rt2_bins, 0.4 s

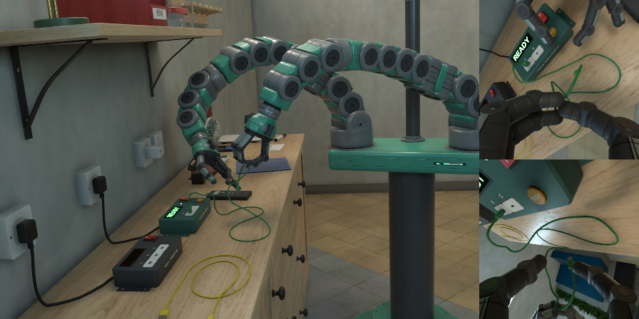R 721 -443 896, 52 61 -60, -85 32 -41, 66, tips 0 -24 146, 12 96 134, -12 24 147. L 748 -346 952, 29 -41 -87, -76 46 -47, 0, tips 0 8 130, 12 -3 130, -12 -3 132. Camera 1986 240 1279, -88 -42 -22, -42 91 -8

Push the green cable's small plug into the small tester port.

0 128 128 128 128 128 128 120 128 128 128 128 128 128 128 128 128 127 125 128 96 150 160 255 128 128 128 128 128 128 128 128 128
